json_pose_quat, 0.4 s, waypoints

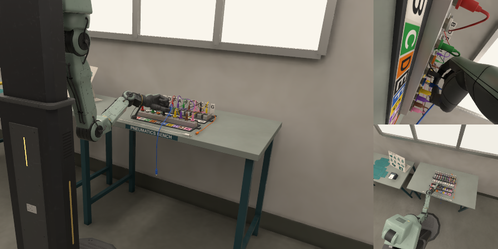R 665 -194 941, 17 -96 -24, 99 15 8, 0, tips 22 42 130, 28 65 132, 8 54 76, -13 52 67. Base. Camera -903 -837 1400, 90 31 -31, 34 -94 7
{"arm": {"position": [0.665, -0.194, 0.941], "rotation": [0.487, 0.530, 0.582, -0.378], "gripper": 0.000, "thumb": [0.022, 0.042, 0.130], "index": [0.028, 0.065, 0.132], "middle": [0.008, 0.054, 0.076], "ring": [-0.013, 0.052, 0.067]}, "base": [0.000, 0.000, 0.000]}

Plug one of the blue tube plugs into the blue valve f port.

{"arm": {"position": [0.665, -0.195, 0.935], "rotation": [0.488, 0.528, 0.582, -0.380], "thumb": [0.025, 0.061, 0.120], "index": [0.029, 0.047, 0.120], "ring": [-0.014, 0.052, 0.067]}}
